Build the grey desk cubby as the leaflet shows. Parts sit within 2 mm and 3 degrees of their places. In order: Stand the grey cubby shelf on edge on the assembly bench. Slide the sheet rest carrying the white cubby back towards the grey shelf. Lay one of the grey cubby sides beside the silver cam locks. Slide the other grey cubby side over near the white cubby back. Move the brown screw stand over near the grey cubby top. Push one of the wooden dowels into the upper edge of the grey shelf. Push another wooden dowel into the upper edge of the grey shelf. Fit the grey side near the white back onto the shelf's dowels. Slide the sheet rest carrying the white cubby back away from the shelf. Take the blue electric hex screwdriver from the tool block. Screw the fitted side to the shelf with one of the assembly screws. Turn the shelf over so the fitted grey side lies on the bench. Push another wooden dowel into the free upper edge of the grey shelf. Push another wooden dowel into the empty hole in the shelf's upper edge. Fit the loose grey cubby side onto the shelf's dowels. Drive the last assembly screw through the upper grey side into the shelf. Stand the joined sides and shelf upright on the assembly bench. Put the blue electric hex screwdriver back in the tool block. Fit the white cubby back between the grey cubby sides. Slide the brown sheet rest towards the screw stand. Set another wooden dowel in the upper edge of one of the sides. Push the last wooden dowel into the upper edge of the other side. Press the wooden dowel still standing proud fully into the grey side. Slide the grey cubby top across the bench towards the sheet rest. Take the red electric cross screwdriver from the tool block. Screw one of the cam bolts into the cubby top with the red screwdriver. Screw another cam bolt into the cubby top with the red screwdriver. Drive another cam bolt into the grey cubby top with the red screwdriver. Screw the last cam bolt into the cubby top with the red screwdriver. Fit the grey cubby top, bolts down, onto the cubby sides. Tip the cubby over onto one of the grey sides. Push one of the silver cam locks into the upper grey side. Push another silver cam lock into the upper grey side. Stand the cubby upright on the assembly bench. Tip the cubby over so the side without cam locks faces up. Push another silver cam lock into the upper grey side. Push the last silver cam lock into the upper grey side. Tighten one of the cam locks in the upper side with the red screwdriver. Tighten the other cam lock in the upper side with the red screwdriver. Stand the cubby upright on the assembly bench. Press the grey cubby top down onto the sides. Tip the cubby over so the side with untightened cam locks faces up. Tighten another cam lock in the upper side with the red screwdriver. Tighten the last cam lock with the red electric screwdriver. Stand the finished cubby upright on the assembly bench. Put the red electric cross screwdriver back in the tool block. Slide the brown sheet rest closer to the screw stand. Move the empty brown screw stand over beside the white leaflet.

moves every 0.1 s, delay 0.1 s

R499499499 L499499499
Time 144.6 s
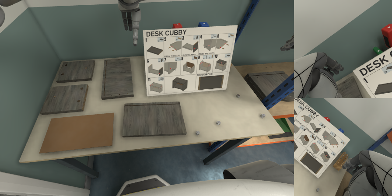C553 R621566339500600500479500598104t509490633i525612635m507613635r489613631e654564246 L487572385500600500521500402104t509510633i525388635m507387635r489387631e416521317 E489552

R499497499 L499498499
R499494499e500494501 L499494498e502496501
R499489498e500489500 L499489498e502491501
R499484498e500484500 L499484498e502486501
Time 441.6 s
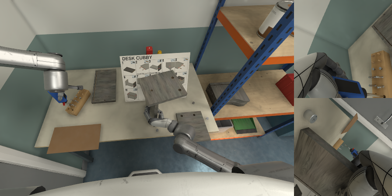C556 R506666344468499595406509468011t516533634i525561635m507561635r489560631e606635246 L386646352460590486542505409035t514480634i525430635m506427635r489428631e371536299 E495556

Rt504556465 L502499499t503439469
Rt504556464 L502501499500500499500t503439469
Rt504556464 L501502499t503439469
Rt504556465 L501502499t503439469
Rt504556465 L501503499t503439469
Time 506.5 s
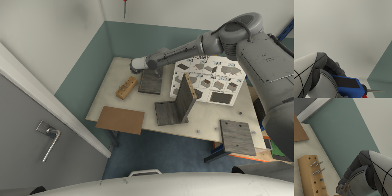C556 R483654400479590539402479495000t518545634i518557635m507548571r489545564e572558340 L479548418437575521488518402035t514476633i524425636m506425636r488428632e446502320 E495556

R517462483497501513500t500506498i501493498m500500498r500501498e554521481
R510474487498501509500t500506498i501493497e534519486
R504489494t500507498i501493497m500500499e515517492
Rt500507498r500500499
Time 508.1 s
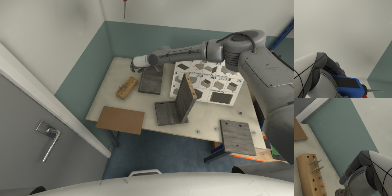C556 R483657404481591538402482493006t516535635i517566636m507549577r489543571e573569337 L479548418437575521488518402035t514476633i524425636m506425636r488428632e446502320 E495556

R488525513504499490500m500499502
R491519510503499492500
R493512506502500494500
R497506501501500496500m500499501 L500498498
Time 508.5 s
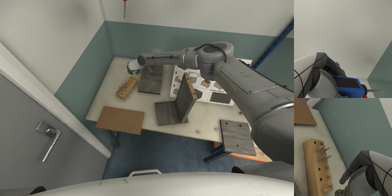C556 R478668411493591541401497490006t516535635i517566636m507548579r489543571e556579336 L479548418437575521488518402035t514476633i524425636m506425636r488428632e446502320 E495556

hold
hold
hold
hold
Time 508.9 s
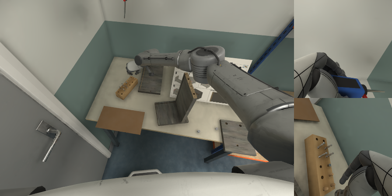C556 R477670412496591542400500490006t516535635i517566636m507547580r489543571e552580335 L479548418437575521488518402035t514476633i524425636m506425636r488428632e446502320 E495556

hold
R501497498
hold
hold
hold
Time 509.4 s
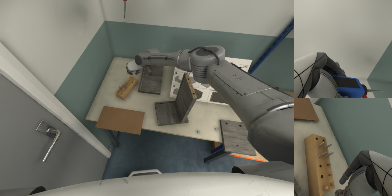C556 R478670412496591542400500490006t516535635i517566636m507547580r489543571e552580335 L479548418437575521488518402035t514476633i524425636m506425636r488428632e446502320 E495556

R500507496
R501517496
R501519495501500500500
R501513496
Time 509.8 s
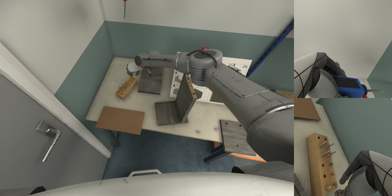C556 R477674412496591542400500490006t516535635i517566636m507547580r489543571e549584333 L479548418437575521488518402035t514476633i524425636m506425636r488428632e446502320 E495556

R500509497
R500508496
R500506496
R500505496
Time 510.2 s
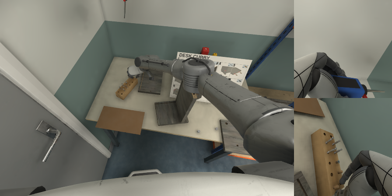C556 R478680412496591542401500490006t516535635i517566636m507547580r489543571e544589330 L479548418437575521488518402035t514476633i524425636m506425636r488428632e446502320 E495556

R501503495
hold
hold
Ri500501500
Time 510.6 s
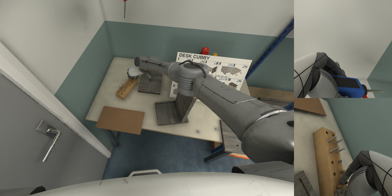C556 R478682413496590542400500490005t516535635i517566636m507547580r489543571e541591329 L479548418437575521488518402035t514476633i524425636m506425636r488428632e446502321 E495556

hold
hold
hold
Ri500501500
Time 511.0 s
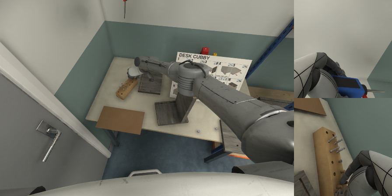C556 R477682413496590542400500490005t516535635i517566636m507547580r489543571e540591329 L479548418437575521488518402035t514476633i524425636m506425636r488428632e446502321 E495556

Rt500501500i500500499
Rt501505500i501496500
Rt501506500
Rt501506500
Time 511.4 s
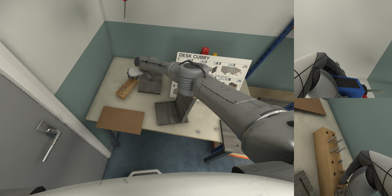C556 R478682413496590543400500490004t516535635i517565635m507547580r489543571e540591329 L479548418437575521488518402035t514476633i524425636m506425636r488428632e446502321 E495556

Rt501507500i500494500
Rt501506500
Rt501507499i501493499
Rt501506498i501495498
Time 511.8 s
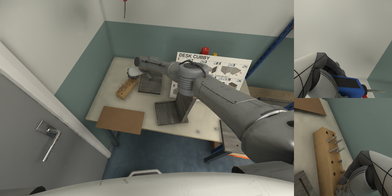C556 R478682413496590543400500490000t517540636i517562636m507547580r489543571e540591329 L479548418437575521488518402035t514476633i524425636m506425636r488428632e446502321 E495556

Rt501510496i501491496m500500497r500500497
Rt501511496i501490496
Rt501512496m500500496r500500497
Rt501512496m500500497r500500497
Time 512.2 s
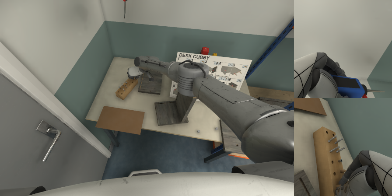C556 R478682413496590543400500490000t517541635i517560635m507547578r489543569e540591329 L479548418437575521488518402035t514476633i524425636m506425636r488428632e446502321 E495556

Rt501512496m500500497r500500497
R500498495t501512496m500500497r500500497
Rt501511496m500500497r500501497
hold
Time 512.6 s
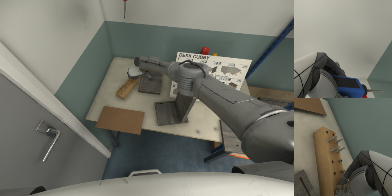C556 R478682413496590543400500490000t517541635i517560635m507547574r489543565e540591329 L479548418437575521488518402035t514476633i524425636m506425636r488428632e446502321 E495556

Rt501511497m500500497r500501497
Lt514440465m501519493r500510496
R500495495t501512497m500500497r500501498
R501490495500500501500
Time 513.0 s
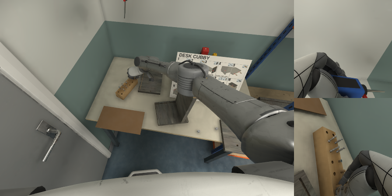C556 R478682413496590543400500490000t517541635i517560635m507547571r489545562e540591329 L479548418437575521488518402035t514476633i524425636m507425636r488428632e446502321 E495556

R501485495t501511496m500501498r500501499e516490508
R501482495t501508497i501493498
R501479495t501506498i501495499m500500501r500500502
R501476496m500499503r500499503 Lt514440465r500509497
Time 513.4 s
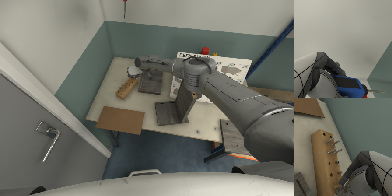C556 R478678412495590542400500490000t517542635i517561636m507548569r489546561e547587332 L479548418437575521488518402035t514476633i525425636m508425636r488428631e446502320 E495556

R501480496i501494498r500499503 Lt514440465
R500489497m499500503 Lt514440465
Lt514440465m498519493
R500497497 Lt514440465
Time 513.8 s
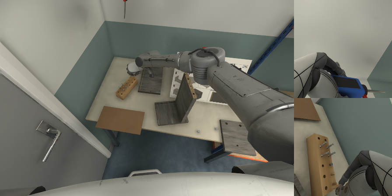C556 R478672412495590542400500490000t517541635i517561636m507547572r489545564e552581335 L479548418437575521488518402035t514476633i525425636m508425636r488429631e446502321 E495556

Lt514440465
Lt514440465
Lt514440465
R506491495500499501500 Lt515440465
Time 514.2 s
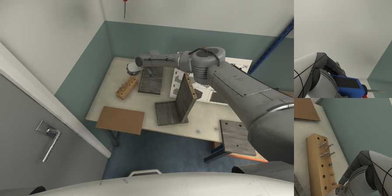C556 R478672412495590542400499490000t517542635i517561636m506548573r489545564e552581335 L479548418437575521488518402035t514476633i525425636m508425636r488429631e446502320 E495556

R514482493499497501500 Lt515440465
R521474491498496502500e530484506 Lt515440465
R525471490498495503500 Lt515440465
R526469489498494503500 Lt515440465
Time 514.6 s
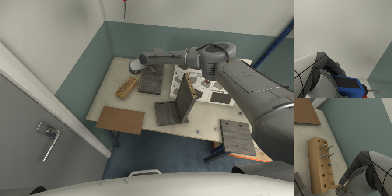C556 R483666410492591541401498487000t517542635i517561636m506548573r489545564e561577337 L479548418437575521488518402035t514476633i525425636m508425636r488429631e446502320 E495556

R526469489498494502500t500508498i501492498m500500499 Lt515440465
R525469489498494502500t501509497i502491497 Lt515440465
R525470489498495502500t501510497i502490497m500500498r500501499 Lt515440465
R525471488498495502500t501510497i502489497m500501497r500501498e529489495 Lt515440465
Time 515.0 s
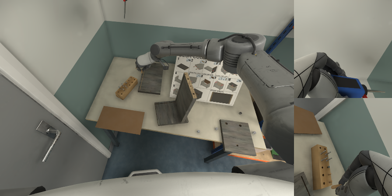C556 R493654407486591538402494479000t517542635i517561636m506548572r489545564e577570337 L479548418437575521488518402035t514476633i525425636m508425636r488429631e446502320 E495556

R526472486498496502500t501510497r500501497 Lt515440465
R525473484498497501500t501510497m500501497 Lt515440465
R525474482t501511497i501490496 Lt515440465
R524475481499499500500 Lt515440465
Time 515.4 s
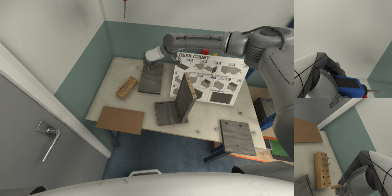C556 R503643402482592535404491474000t517542635i518561636m507549569r489546561e591563334 L479548418437575521488518402035t514476633i525425636m508425636r488429631e446502320 E495556

R525477479 Lt515440465
R525478477e526483489 Lt515440465
R525479477e526481487 Lt515440465
R524479477 Lt515440465m498520493
